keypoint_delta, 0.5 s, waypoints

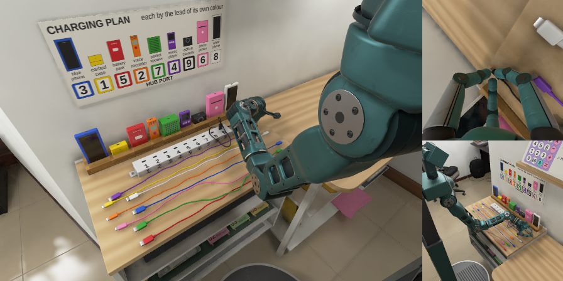R 185 565 787, 16 76 63, -75 51 -42, 9, tips 0 -12 153, 11 7 152, -11 7 152. Base. Camera 592, 1 67 74, 100 -1 0

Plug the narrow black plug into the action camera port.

R498509501498502497505498501t500500500i500500500m500500500 B500500500
